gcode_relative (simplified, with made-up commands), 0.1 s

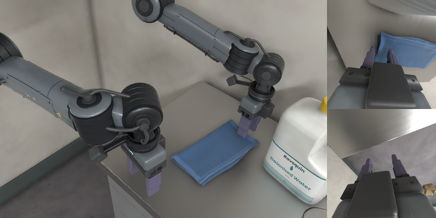R 378 -104 952, 0 0 -100, 99 -17 0, 58. L 427 274 858, -1 -11 -99, -10 -99 11, 38. Base. Camera 671 -366 1521, -50 54 -68, 73 69 2

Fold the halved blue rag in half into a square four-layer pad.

T2 G91 G1 X-2.0 Y0.6 Z-5.6
